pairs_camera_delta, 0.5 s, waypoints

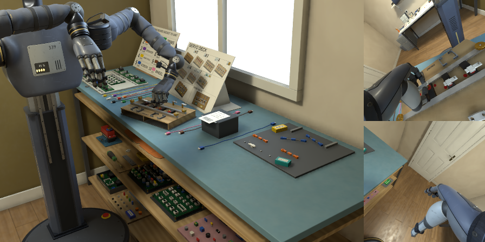R -275 -139 1303, 5 92 40, 52 31 -79, 96, tips 15 -12 123, 21 106 124, 4 106 125, -13 107 122, -28 104 102. L -102 -69 1892, 2 93 37, 67 -28 69, 2, tips 17 -33 107, 19 -56 107, 7 -44 64, -10 -42 58, -21 -41 52. Base. Camera 1544, -5 -92 -40

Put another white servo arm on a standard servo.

R: position x=+0 y=+0 z=+0 thumb thumb_x=+0 thumb_y=+0 thumb_z=+0 | L: position x=+0 y=+5 z=+2 rotation rx=-0.1 ry=-0.3 rz=+0.7 grip=-2 thumb thumb_x=+0 thumb_y=-2 thumb_z=-1 index index_x=+1 index_y=+5 index_z=-2 middle middle_x=+0 middle_y=+0 middle_z=+0 ring ring_x=+0 ring_y=+1 ring_z=+0 little little_x=+0 little_y=+0 little_z=+0 | base forward=+0 left=+0 turn_left=+0.0
